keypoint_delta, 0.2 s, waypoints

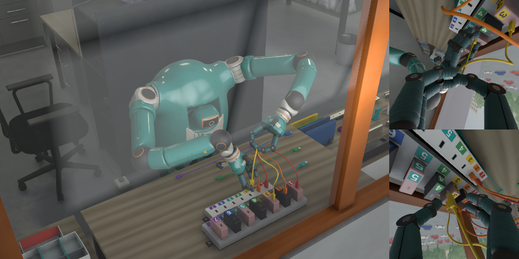R 170 1084 1270, 49 87 8, 18 -19 96, 45, tips 0 -32 145, 12 31 147, -12 30 146. L 182 973 1317, -66 54 -52, 73 29 -62, 0, tips 0 7 129, 12 -3 131, -12 -2 130. Base. Camera 1233, -2 55 83, 100 4 0

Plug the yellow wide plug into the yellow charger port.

R501498500499497521492507476t500512500i500488500m500488500 L500500500t500488491i500509493m500510494
